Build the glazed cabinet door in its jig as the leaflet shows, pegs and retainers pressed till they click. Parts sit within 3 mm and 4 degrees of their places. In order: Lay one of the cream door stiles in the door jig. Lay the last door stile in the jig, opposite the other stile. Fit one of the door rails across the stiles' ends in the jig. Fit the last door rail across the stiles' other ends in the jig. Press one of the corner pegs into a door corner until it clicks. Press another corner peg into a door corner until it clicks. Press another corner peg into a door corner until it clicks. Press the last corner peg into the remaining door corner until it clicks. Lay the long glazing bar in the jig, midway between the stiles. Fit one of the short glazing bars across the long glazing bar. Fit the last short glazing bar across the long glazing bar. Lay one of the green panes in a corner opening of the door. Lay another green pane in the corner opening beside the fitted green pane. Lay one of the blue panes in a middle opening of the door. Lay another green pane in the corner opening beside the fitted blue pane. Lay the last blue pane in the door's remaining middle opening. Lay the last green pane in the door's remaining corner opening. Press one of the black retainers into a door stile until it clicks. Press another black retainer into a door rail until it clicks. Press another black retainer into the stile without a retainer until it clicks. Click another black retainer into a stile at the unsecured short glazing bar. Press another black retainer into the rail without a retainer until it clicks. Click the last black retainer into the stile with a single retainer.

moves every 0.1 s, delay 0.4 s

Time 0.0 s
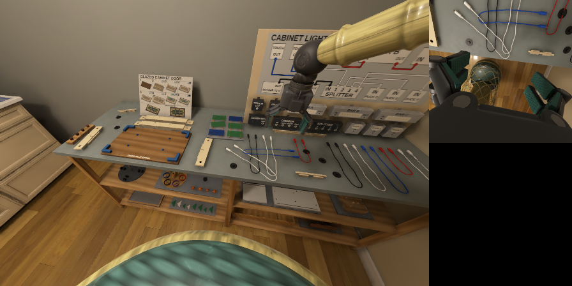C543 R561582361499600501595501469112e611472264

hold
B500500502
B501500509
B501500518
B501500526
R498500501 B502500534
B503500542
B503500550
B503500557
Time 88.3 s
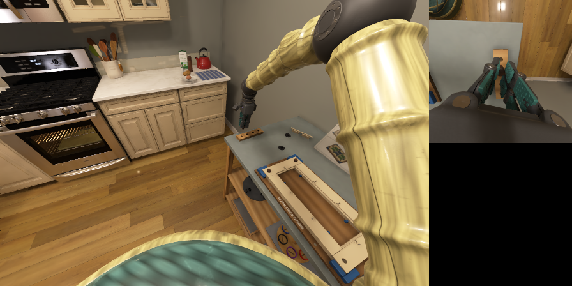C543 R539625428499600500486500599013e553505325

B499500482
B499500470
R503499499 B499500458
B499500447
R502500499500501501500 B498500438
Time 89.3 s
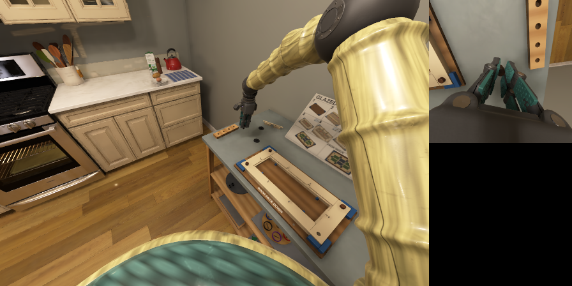C543 R540625427499600500487500599013e554505325

B498500430
B498500436
B498500444
R498499500 B499500454
B499500466
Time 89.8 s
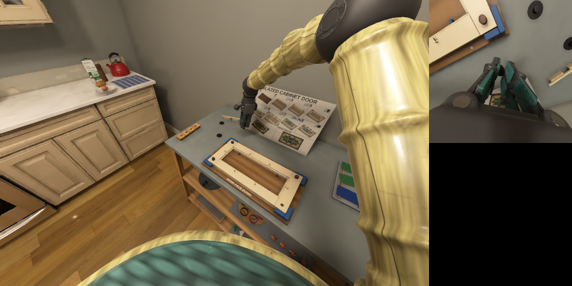C543 R540625428499600500487500599013e551505327

B499500478
R498500500500499499500
R497500500
hold
hold
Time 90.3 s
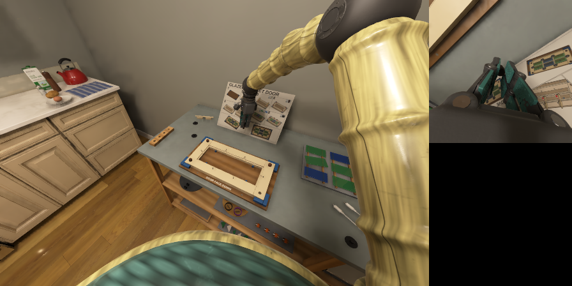C543 R539625428499600500487500599013e553505326

R501499500
hold
hold
hold
hold
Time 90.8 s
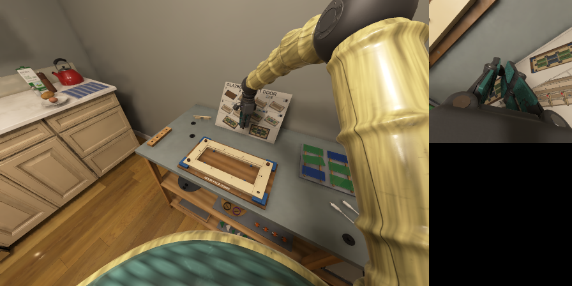C543 R539625428499600500486500599013e553505325

hold
R500499491
R500499480
R501498466
R502498454
R503499444
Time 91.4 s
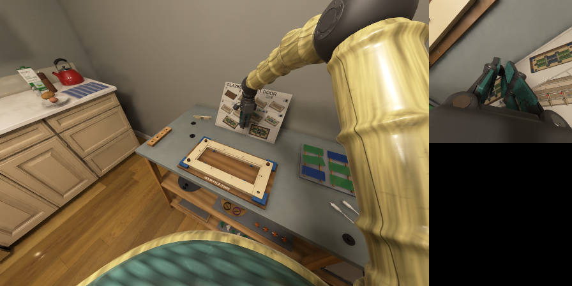C543 R539625427499600500486500599013e553504324

R503499439
R502499437
R502499437e499469468
R502500437e497472469
R502499437
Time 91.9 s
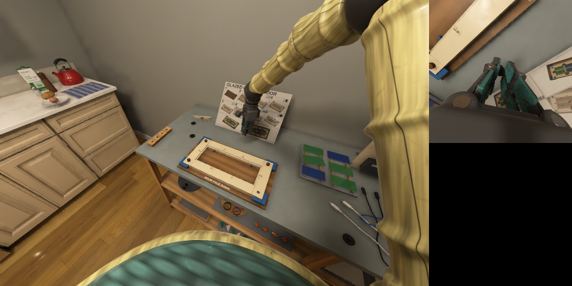C543 R540625408499600501486499599013e555491315

R502499437
R503500437
R502501437
R502503438
R502509443e494487479
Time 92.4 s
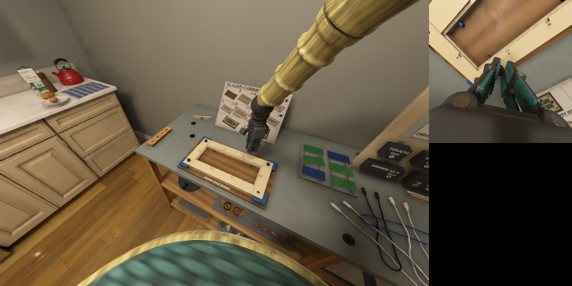C543 R541624374499600501486499599013e555474297

R502515449e492493489
R501519463e494500501
R500520478
R500518489
R500512496
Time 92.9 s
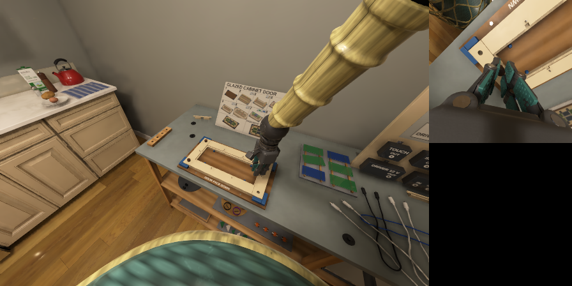C543 R542627338499600501486499599013e553464281

R500505499
hold
hold
R500501500
R500503500
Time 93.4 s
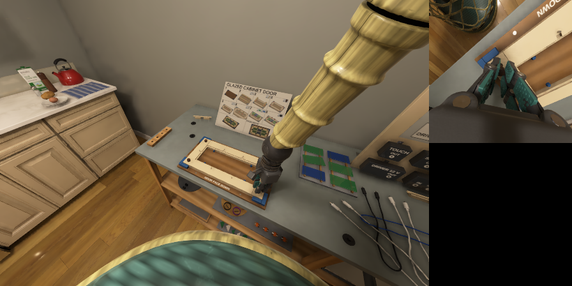C543 R543636329499600500486500599013e551466285

R500504500
R500504500
R500504500
R500504500
R500504500
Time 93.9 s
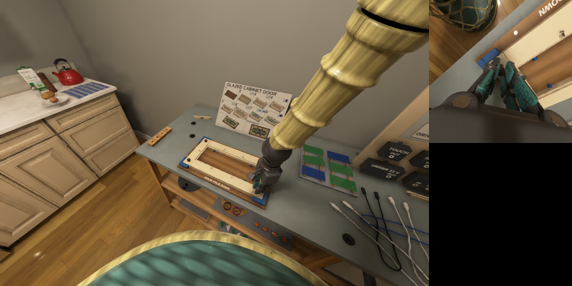C543 R543637329499600500486500599013e551467287

R500504500
R499503500
hold
hold
R500501500
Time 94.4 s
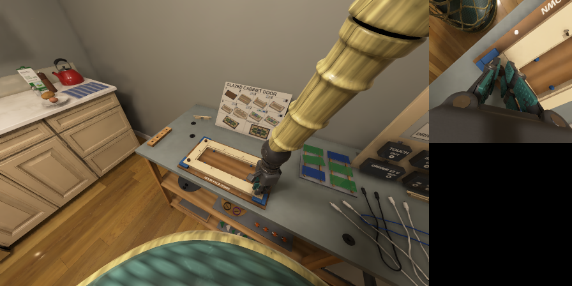C543 R543639329499600500486500599013e551468288

R500503500
R500505500
R500506500
R500507500
R500508500
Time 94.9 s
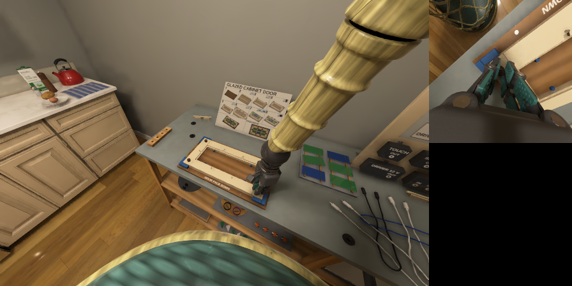C543 R543640329499600500486500599013e551469289

R500510500
R500510500
R500510500
R500508500
R500505500
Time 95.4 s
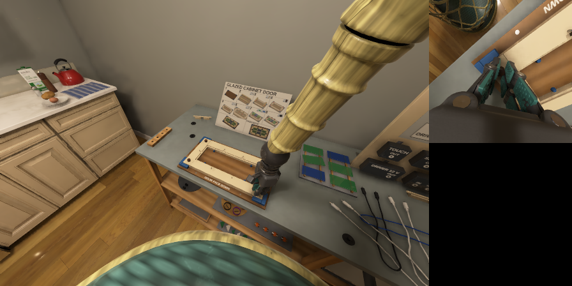C543 R543641329499600500486499599013e551470291

R500502500
R500500500
hold
hold
R500500500500500500517
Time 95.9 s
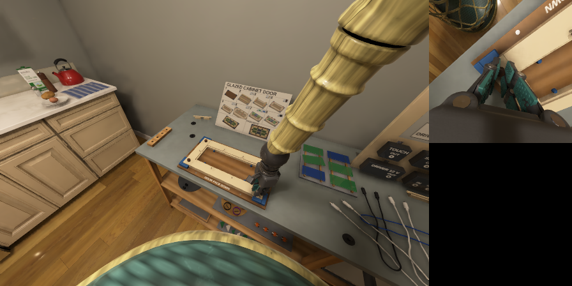C543 R543642329499600500485500599013e551470292

hold
hold
hold
R500496500
R501488500
R510480498
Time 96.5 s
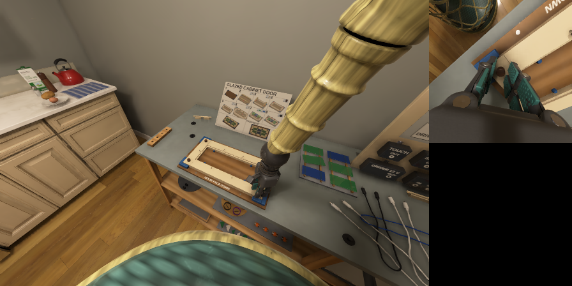C543 R543642329499600500485500599030e551470291

R525475496
R541477495500501500500
R554485494500502500500
R561493494501503500500e540496482
R563497494501504500500e539500485
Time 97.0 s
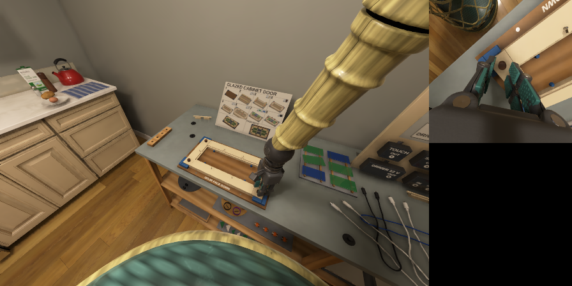C543 R548634328499600500485499599030e557465283

R564499493501505499500
R563500493501507499500
R563500493501507499500
R564500493501507499500
R564500494502507499500
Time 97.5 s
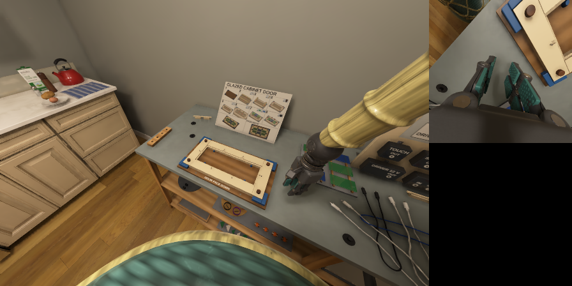C543 R577630326498600502491498600030e575463274

R564500493502507498500
R564500494501508498500e527507486
R564500494501508499500e528509486
R563500494501507499500e529510485
R564499493502507498500
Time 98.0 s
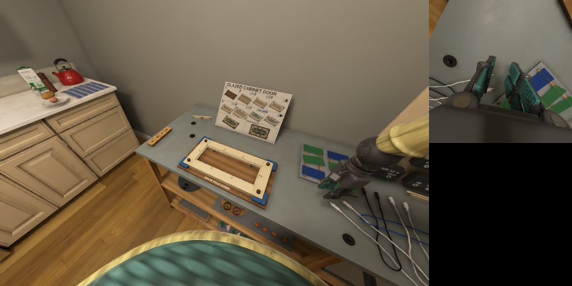C543 R615630321499600505505495600030e602466262

R565499493501507498500
R564499494501507498500
R564500494501508499500
R564500494502508499500
R564500494502507498500
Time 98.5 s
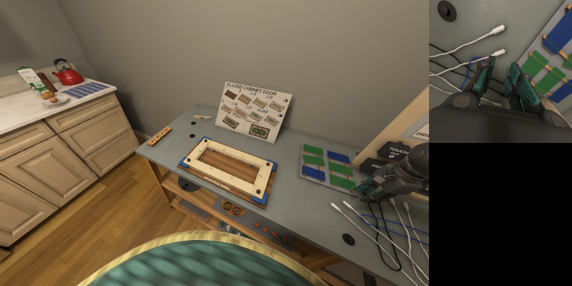C543 R650630318500600508519492598030e620473252

R564499494501507498500e523517492
R563499494501507498500e522518493
R564499494502507498500e523520493
R564500494502507498500e524523493
R564499494501507498500e524525494
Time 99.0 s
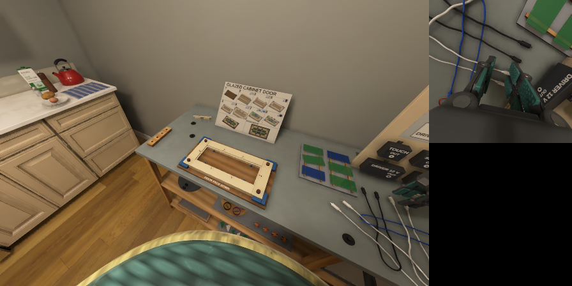C543 R684630314502599510532490594030e635483243

R564500494501506498500e524527496
R564501494501505499500e524529498
R561504494501504499500e524532499
R557509495501503498500
R546514496
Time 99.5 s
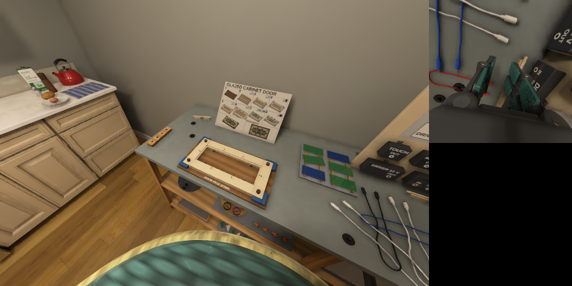C543 R716630311505599512542487590030e646493239

R531517498
R517516500
R506512501
R499505501
R496499501500501499500
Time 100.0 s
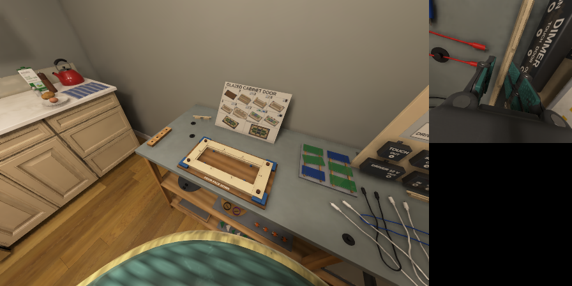C543 R746636308506599513547486587030e660514240

hold
hold
hold
hold
hold
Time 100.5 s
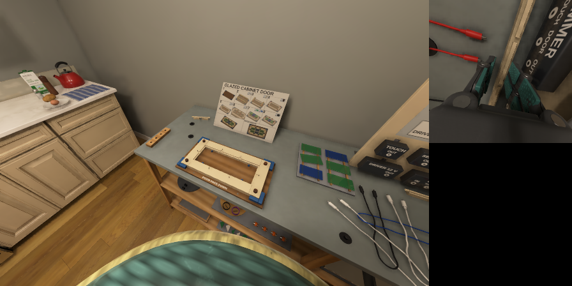C543 R744641309506599513548486587030e656514243

R496499502
R495500502
R496500502
hold
hold
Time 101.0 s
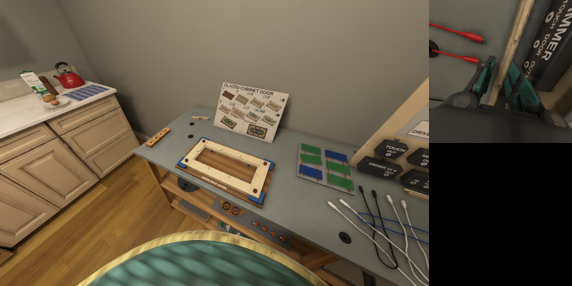C543 R743640309507599513548486587030e655513243

hold
hold
R506510501
R510517504
R510522504
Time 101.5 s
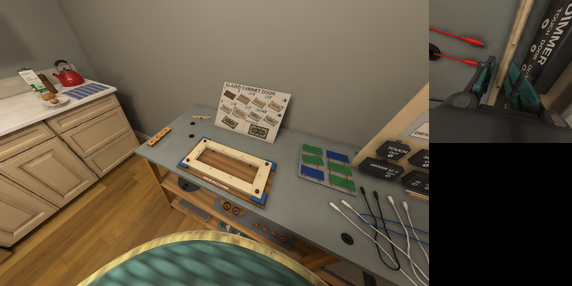C543 R745639309507599513548486587030e659514242

R506521503501499500500
R501514502
R497506501
R495501501
R495501501500500500479
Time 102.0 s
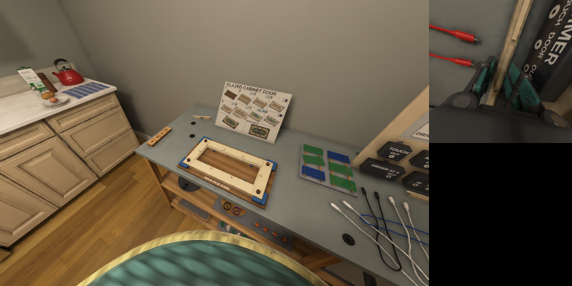C543 R750646310506599512548486587030e664521243

R496501502500500500500
hold
hold
hold
hold
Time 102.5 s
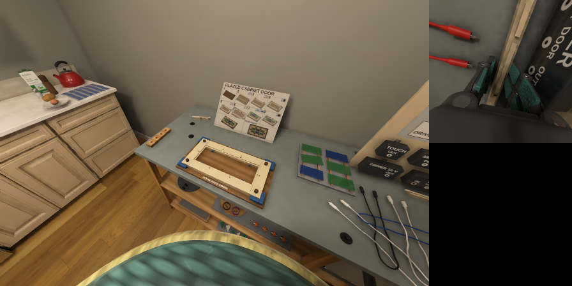C543 R747650311506599513547486587024e661522245

hold
hold
R500500499
R501501498
R502502498
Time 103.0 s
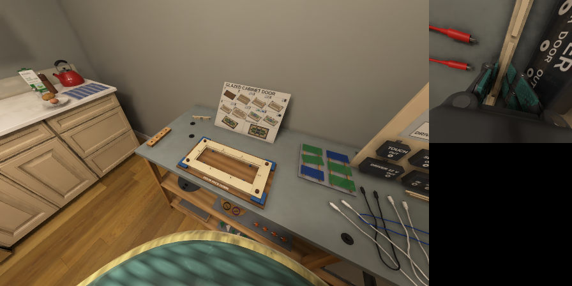C543 R748649311507599513547485587019e663523245

R502502498
hold
hold
R501494499
R501484499
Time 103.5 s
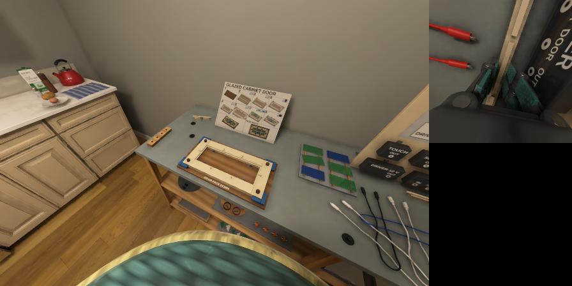C543 R750649310507599513547485587019e665525244

R499468500
R496455498
R490444495
R484439490
R475440483
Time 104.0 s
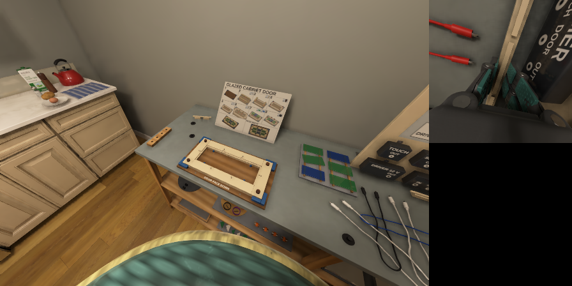C543 R750644310506599514547485587019e663521242

R466447475
R459462467
R455475461e482475468
R453488458e478474484
R453496458e474474501
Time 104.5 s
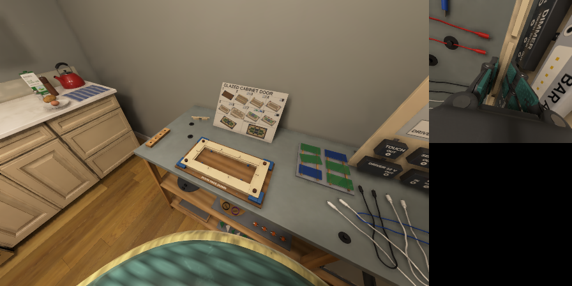C542 R740619304507599514547484587019e649503235

R451500460e472476511
R449500464e472478516
R446500474e472481519
R445502487e475484512
R447504505e479488509
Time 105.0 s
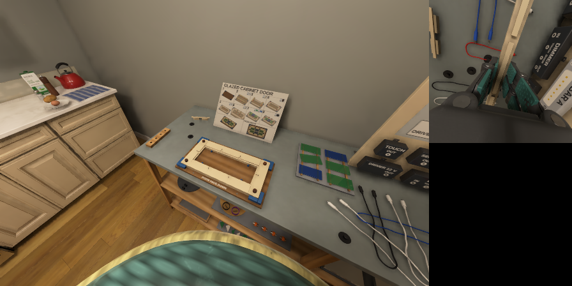C543 R718610282507599514547484587019e629479224

R451505520e479489514
R458507531e478491522
R458503542e478494527
R458498549e478495531
R460497551e480497532
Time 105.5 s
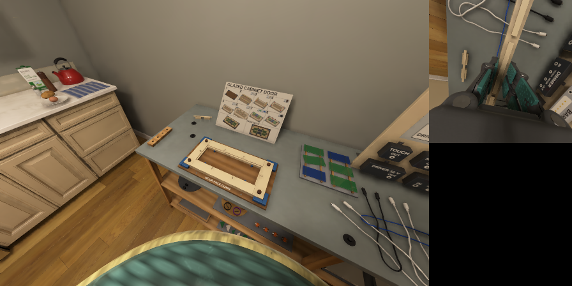C543 R693608275508599513547485587019e616465229

R462499551e482499531
R466501551e481501531
R470503548e481502530
R470503544e483503528
R474503536e488503522
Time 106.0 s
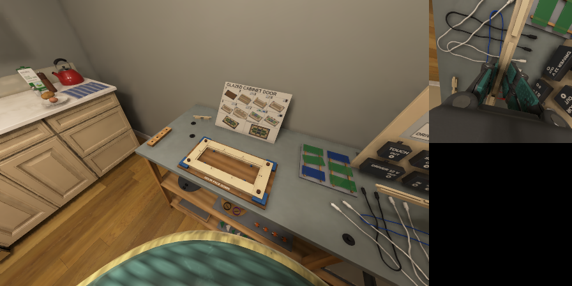C543 R669609301507599512547486587019e601461249

R481505526e493504517
R490506515e498504510
R495506507e501503506
R497503503e502501502
Re501500500
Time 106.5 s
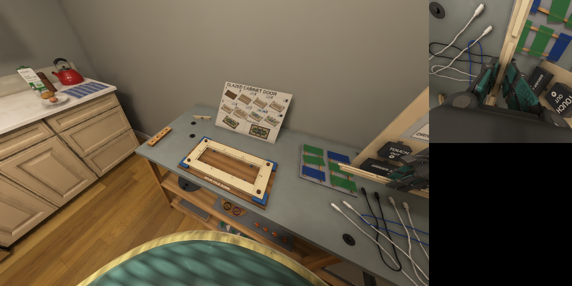C543 R656611321507599513547486587019e592462262

hold
hold
hold
B500500505
B500500515
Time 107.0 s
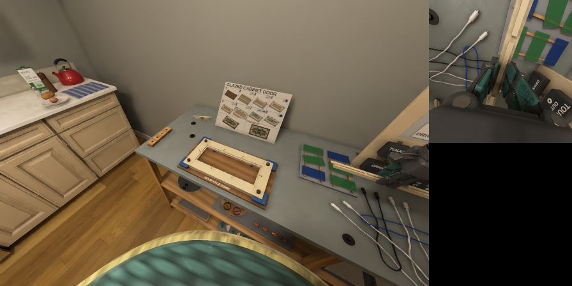C543 R653613324506599513547485587019e592464266

B500500525
R499500502 B500500535
B500500545
R499499501 B500500554
R498499501 B500500562
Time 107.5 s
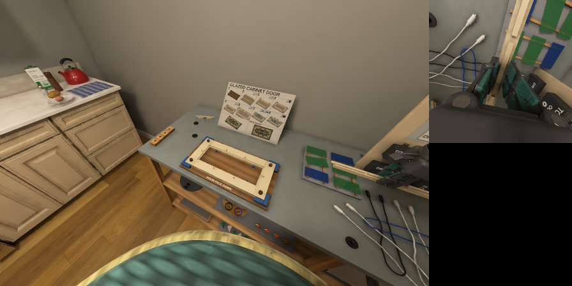C543 R653613324506599513547485587019e592464266

B500500568
B501500573
B501500577
R499500501 B500500579
B500500579
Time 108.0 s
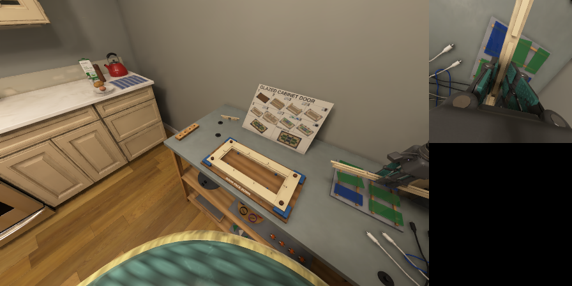C543 R653613325506599513547486587019e591464266

R499498500501499500500 B500500580
B500500578
B501500575
B501500569
R499500499 B500500563
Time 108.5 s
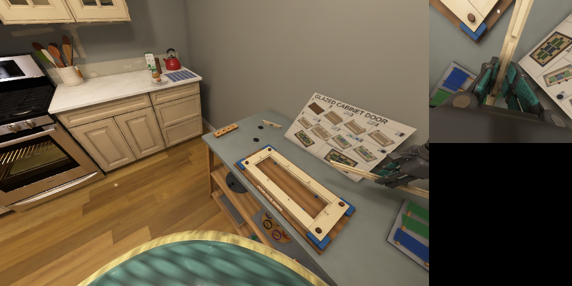C543 R653613325506599513546485587019e592464266

B500500555
R500499498 B500500547
R501499499 B500500538
B500500528
B500500518
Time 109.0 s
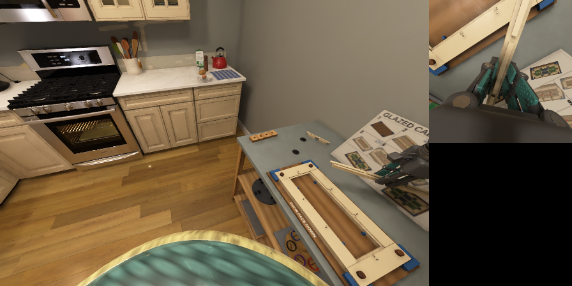C543 R653614325506599514546485588019e592464265

R501499498500501500500
hold
hold
hold
hold
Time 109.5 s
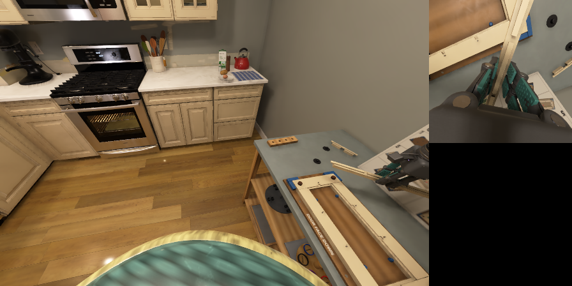C543 R653613325506599514546485587019e592464265

R493503494
R486507488500501500500
R480511482500505500500
R477512479499509501500
R479512481498513501500
